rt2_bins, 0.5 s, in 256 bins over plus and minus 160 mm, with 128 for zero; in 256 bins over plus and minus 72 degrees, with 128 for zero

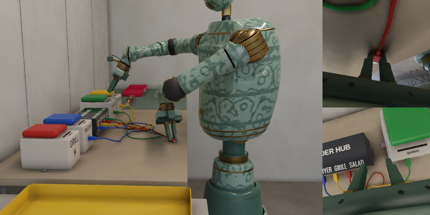R 499 -432 185, 49 -13 -86, -27 -96 -1, 42. L 268 -41 17, -5 50 -87, -99 -11 0, 15. Base. Camera 631 1486 443, -20 -96 -18, -98 20 0

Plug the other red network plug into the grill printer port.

0 128 128 128 128 128 128 159 147 142 155 128 128 118 255 128 128 128
